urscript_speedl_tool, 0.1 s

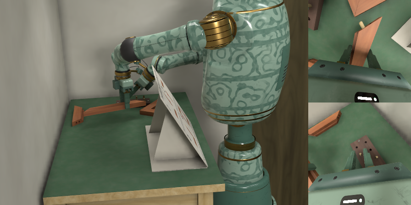R -143 700 2136, -68 71 18, 25 0 97, 22. L -159 690 1968, -1 100 1, 40 1 -91, 44. Base. Camera 765, -2 33 94, 100 5 0

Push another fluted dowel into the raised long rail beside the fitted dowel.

speedl(in_tool([-0.049, 0.003, 0.048, 0.00, 0.00, 0.00]), a=5) # right
rq_move(203) # right
speedl(in_tool([0.000, 0.000, 0.000, 0.00, 0.00, 0.00]), a=5) # left
rq_move(175) # left
set_base([0.000, 0.000, 0.00])
